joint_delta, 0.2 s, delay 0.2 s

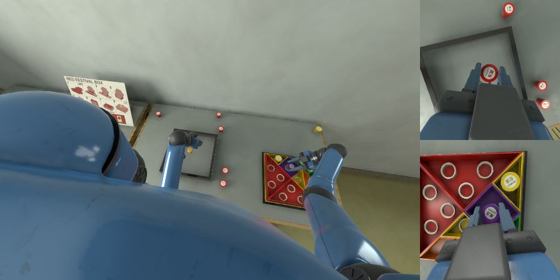R joints 20 33 50 21 -105 -134, 540 -300 56, -22 45 -87, 90 43 0, 40. L joints 15 -17 127 12 -83 -23, 421 260 129, 49 -8 -87, -16 -99 1, 39. Torso joints 722. Base. Camera 91 27 850, 45 20 -87, 41 -91 0

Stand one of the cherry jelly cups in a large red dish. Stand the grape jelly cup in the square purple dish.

R501500494502508495515 L500500500500500500498 B500500500
